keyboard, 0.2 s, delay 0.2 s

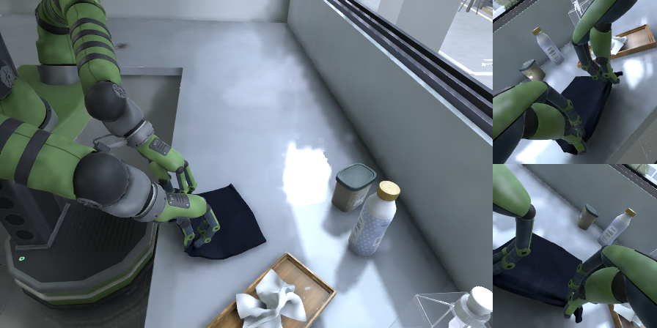R -83 533 386, 6 100 2, 93 -7 35, 3, tips 15 33 146, 23 51 143, 6 51 143. L -144 533 508, 5 100 -1, -98 5 20, 4, tips 15 -32 146, 23 -51 143, 6 -52 143. Camera 587, 4 64 77, 100 -6 0

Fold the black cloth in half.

R> x2 L> x2 thumb 0 2 -1 index 0 -3 0
